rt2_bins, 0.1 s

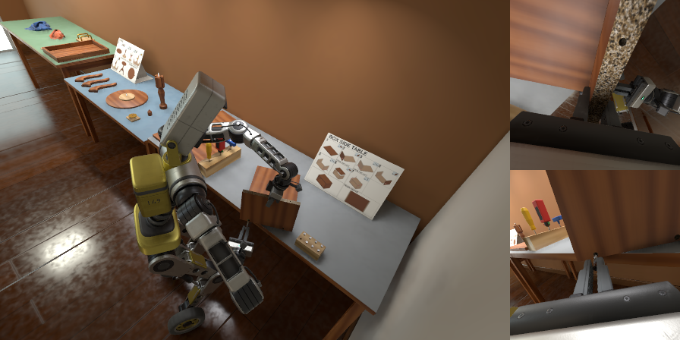R 291 -124 753, 58 81 0, 81 -58 0, 9. L 397 -114 896, -20 14 -97, -58 -81 1, 18. Base. Camera -48 -776 1780, 35 66 -66, 91 -39 9

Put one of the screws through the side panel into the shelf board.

0 130 131 128 128 128 128 239 128 128 128 128 128 128 255 128 128 128
